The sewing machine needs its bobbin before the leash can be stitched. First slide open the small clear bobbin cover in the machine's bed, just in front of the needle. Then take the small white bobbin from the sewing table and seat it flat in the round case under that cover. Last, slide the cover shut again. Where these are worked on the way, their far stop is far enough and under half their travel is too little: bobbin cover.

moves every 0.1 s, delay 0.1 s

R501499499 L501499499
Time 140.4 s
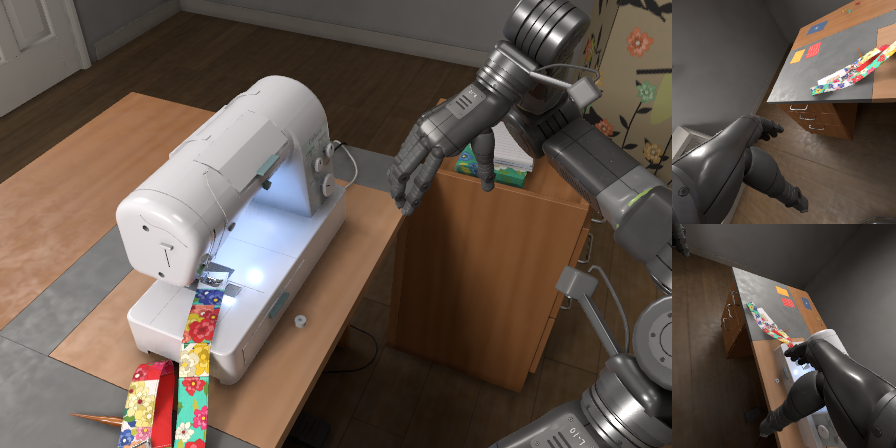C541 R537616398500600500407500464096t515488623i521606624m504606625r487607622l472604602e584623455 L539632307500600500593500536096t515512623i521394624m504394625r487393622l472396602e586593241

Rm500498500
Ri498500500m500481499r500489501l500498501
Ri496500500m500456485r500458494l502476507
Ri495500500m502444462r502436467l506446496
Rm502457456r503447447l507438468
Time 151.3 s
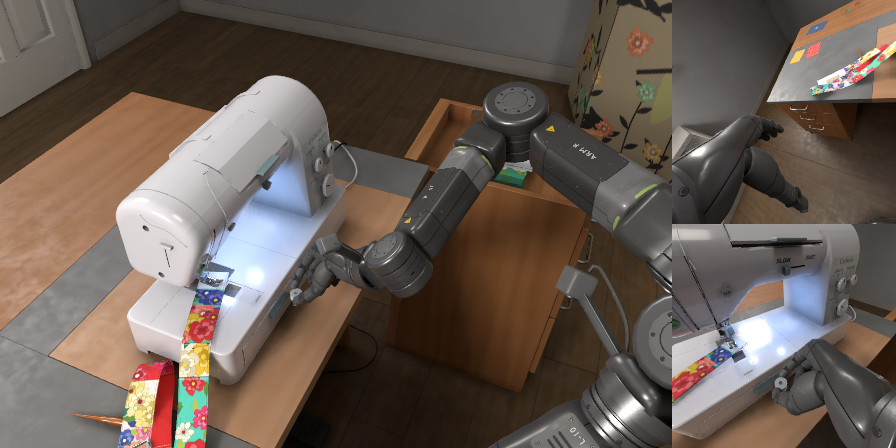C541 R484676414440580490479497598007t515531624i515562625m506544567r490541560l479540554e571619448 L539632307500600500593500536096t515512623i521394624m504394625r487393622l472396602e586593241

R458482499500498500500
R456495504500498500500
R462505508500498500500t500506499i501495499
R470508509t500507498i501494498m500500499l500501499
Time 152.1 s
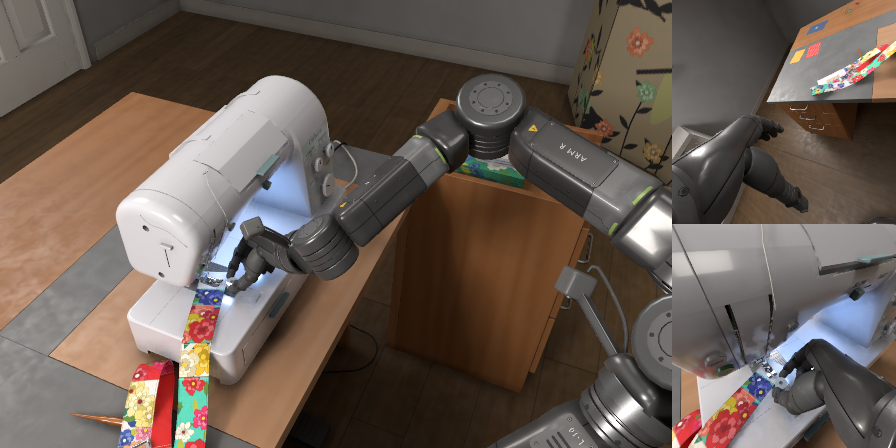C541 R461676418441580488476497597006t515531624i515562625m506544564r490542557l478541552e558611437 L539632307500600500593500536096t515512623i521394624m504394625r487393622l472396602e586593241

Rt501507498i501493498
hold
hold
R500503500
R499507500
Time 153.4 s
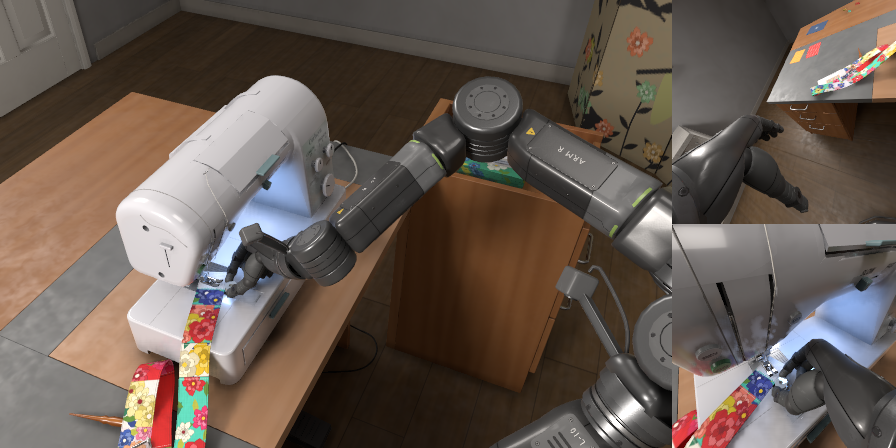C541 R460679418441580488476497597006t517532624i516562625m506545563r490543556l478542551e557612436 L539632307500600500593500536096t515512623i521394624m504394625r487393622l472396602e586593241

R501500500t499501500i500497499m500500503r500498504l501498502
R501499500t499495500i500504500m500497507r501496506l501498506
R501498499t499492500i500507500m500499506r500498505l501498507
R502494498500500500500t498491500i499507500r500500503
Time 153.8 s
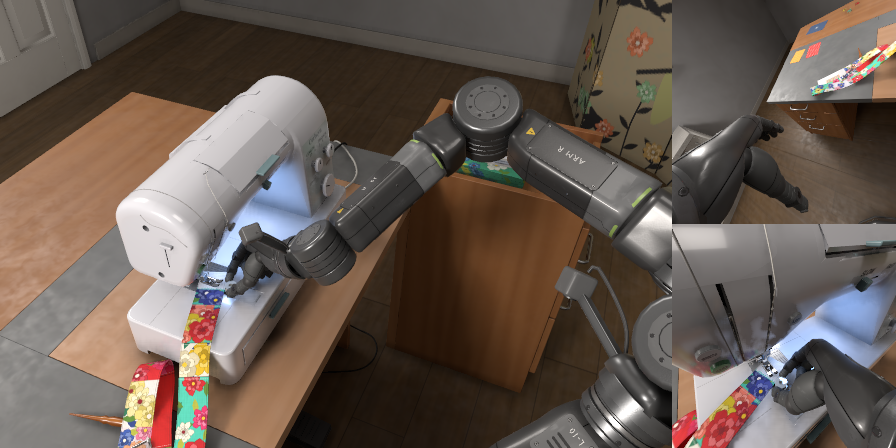C541 R460679418441580488476497597007t516531624i516564625m507543567r490540561l479540555e557612436 L539632307500600500593500536096t515512623i521394624m504394625r487393622l472396602e586593241

R504489497498502500500t498491501i499507500m500500502r500500502l500500503
R512486492496504500500t498492501i499503500m500500502r500500502
R524486484493507500500t500499500i500499500m500500502r500500502
R531490478491509500500t500502500m500500502r500500502
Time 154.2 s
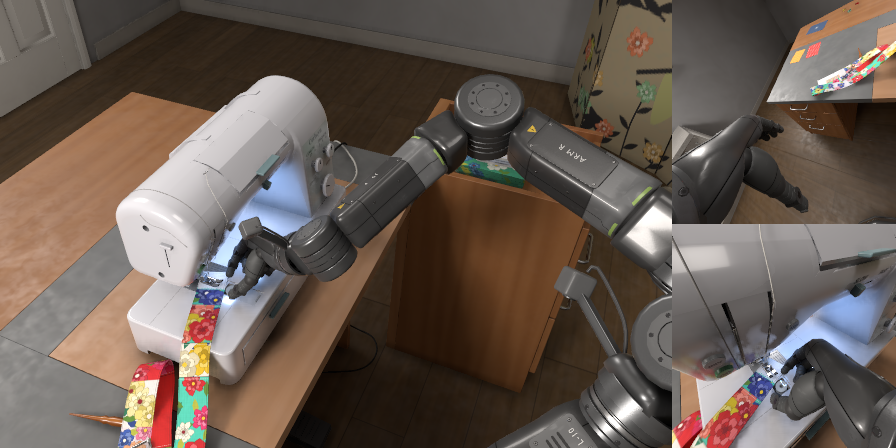C541 R463675416441579487480501598020t514522624i515571625m507543571r490540564l478539559e559611438 L539632307500600500593500536096t515512623i521394624m504394625r487393622l472396602e586593241

R529495477491509500500m500500502r500500502
R522501481493508499500m500500502
R515505487495505499500m500500502
R508504493
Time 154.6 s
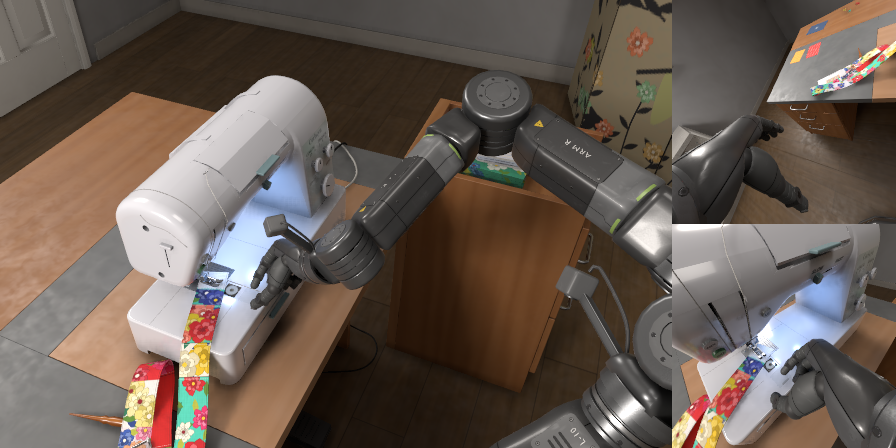C541 R473674408439578485491512599017t515524624i515569625m507543573r490540566l478540559e560611438 L539632307500600500593500536096t515512623i521394624m504394625r487393622l472396602e586593241

R504501497499501500500
hold
hold
hold
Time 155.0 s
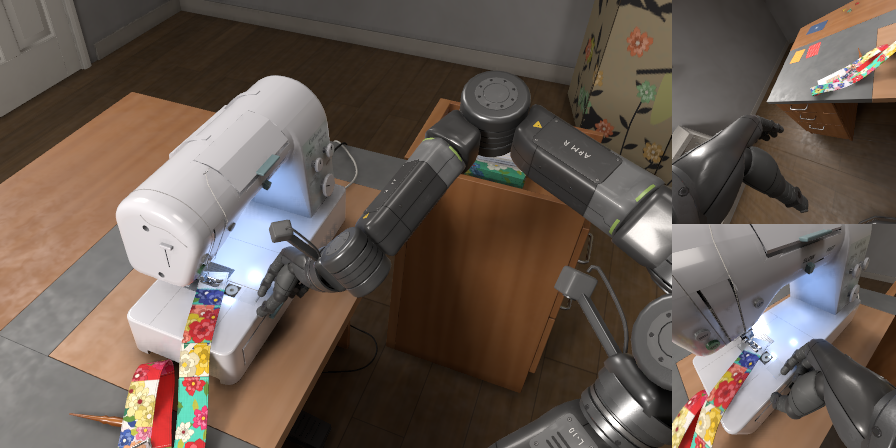C541 R474675407439578485493513599017t515524624i515569625m507543574r490540566l478540559e560611438 L539632307500600500593500536096t515512623i521394624m504394625r487393622l472396602e586593241

R502502500
R502506500
R501507500
R498505501
R493503503
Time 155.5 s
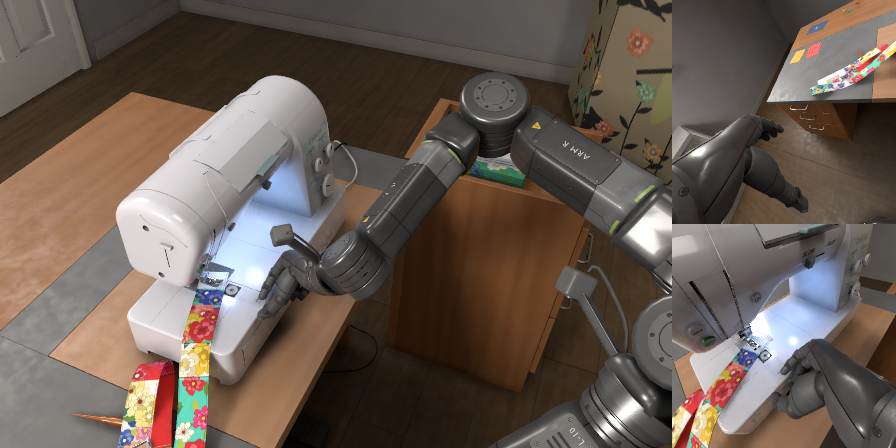C541 R474678407439578485493513599017t515524624i515569625m507543574r490540566l478540559e559611438 L539632307500600500593500536096t515512623i521394624m504394625r487393622l472396602e586593241

R488503505
R484503507499500499500i499503501
R483502508
R485503507i499504501
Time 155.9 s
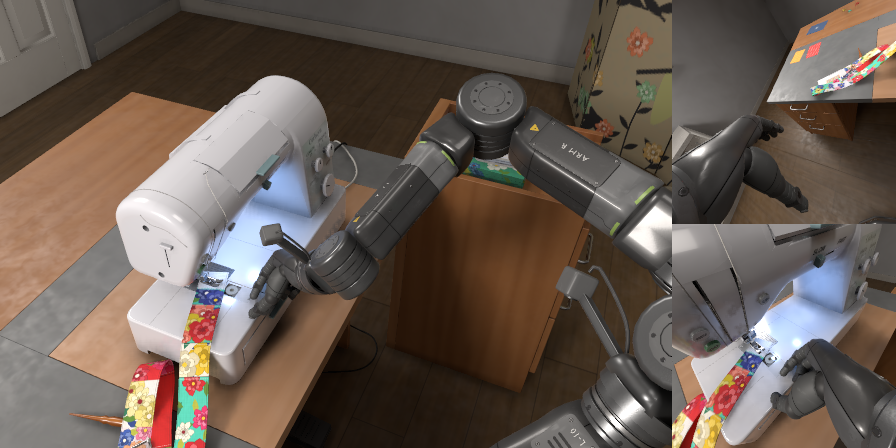C541 R469678409439578485493514599015t515524624i516566624m507543574r490540566l478540559e557611436 L539632307500600500593500536096t515512623i521394624m504394625r487393622l472396602e586593241

R487503506i499506501
R490503505i499507502
R492503504500500500500i499509502
R494503502i498512503
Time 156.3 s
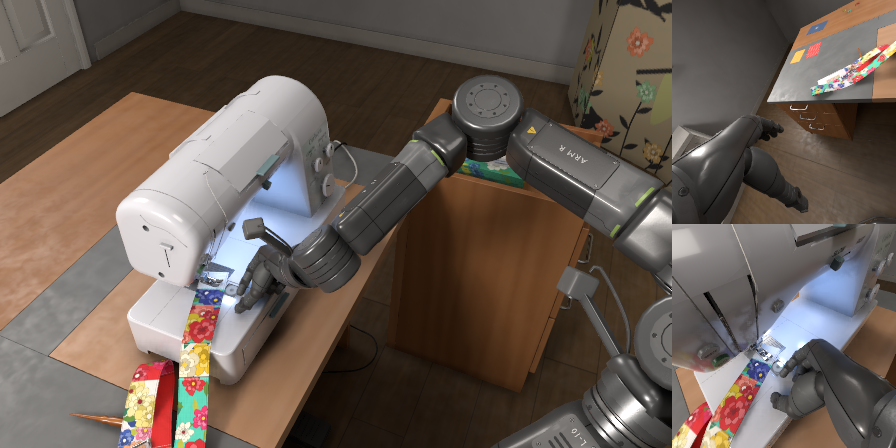C541 R464678411439578485493514599013t515524624i516562624m507543574r490540566l478540559e555611434 L540632307500600500593500536096t515512623i521394624m504394625r487393622l472396602e586593241

Ri498515503
Ri498516503
Ri498518503
Ri498519503
R498501500i498521503
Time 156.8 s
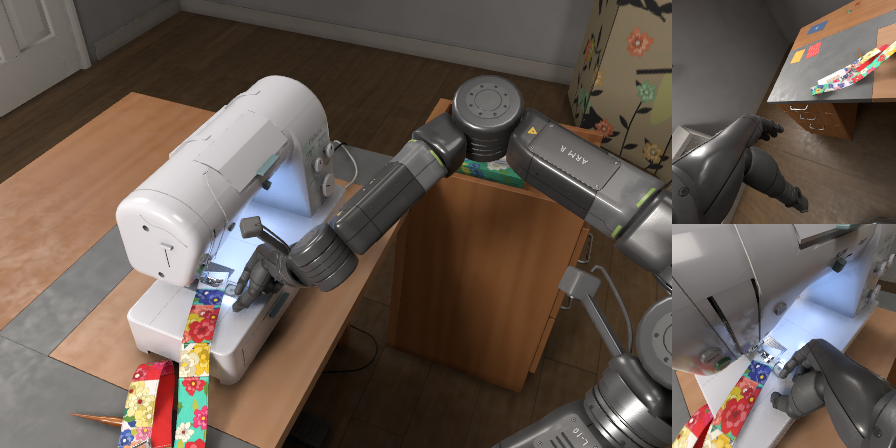C541 R464678411439578485493514599013t515524624i516562624m507543574r490540566l478540559e555610434 L540632307500600500593500536096t515512623i521394624m504394625r487393622l472396602e586593241

R501496498i498522503
R507489495t500495500i499527501
R514482494t500490500i500531499
R524473489t500485500i501516498
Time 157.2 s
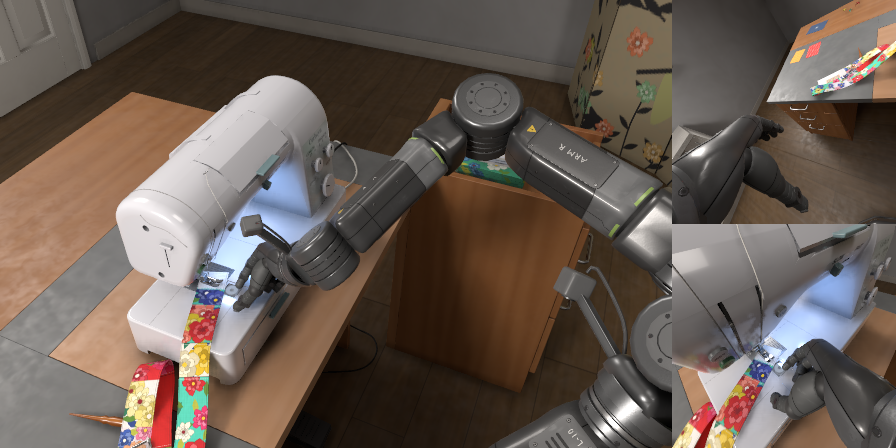C541 R466675410440578485493514599030t515521624i514589626m507543574r490540566l478540559e557610435 L539632308501600500593500536096t515512623i521394624m504394625r487393622l472396602e586593241

R535467484t500482500i501505499
R541467481t500481500i500502500
R541471482t500481500i500506500
R535477484t500483499i500511499
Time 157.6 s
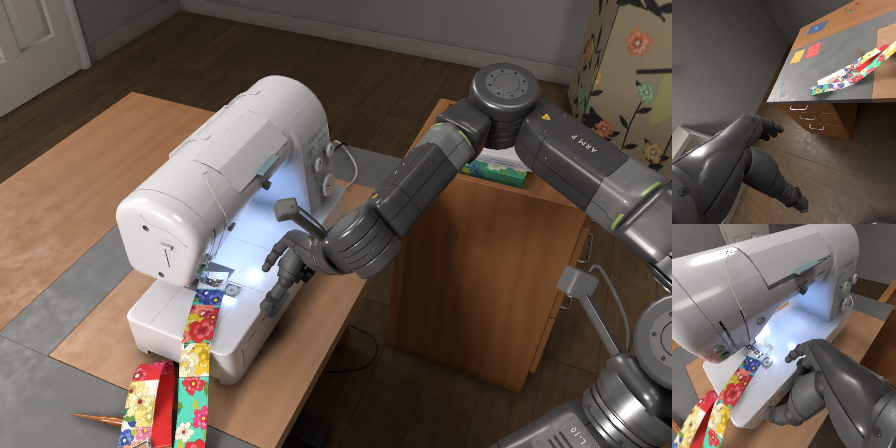C541 R480663403439578485493514599057t515498625i515598625m507543574r490540566l478540559e564609441 L540632307500600500593500536096t515512623i521394624m504394625r487393622l472396602e586593241

R527483488
R518489492
hold
hold
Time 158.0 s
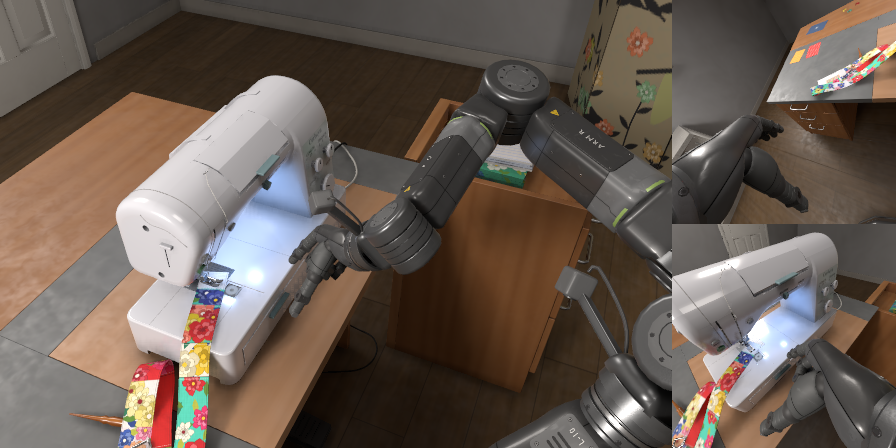C541 R488658400439578485493514599071t515488623i515606624m507543574r490540566l478540559e566609443 L539632307500600500593500536096t515512623i521394624m504394625r487393622l472396602e586593241

hold
hold
hold
hold
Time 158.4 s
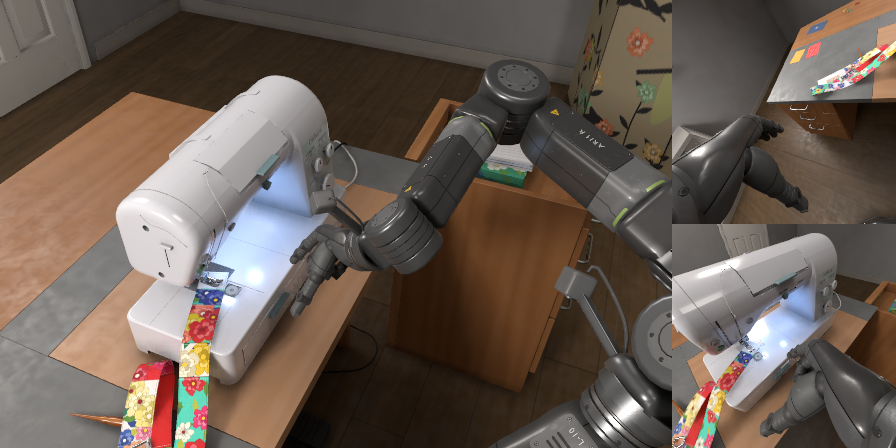C541 R488658400439578485493514599072t515488623i515606624m507543574r490540566l478540559e566609443 L539632307500600500593500536096t515512623i521394624m504394625r487393622l472396602e586593241

hold
hold
hold
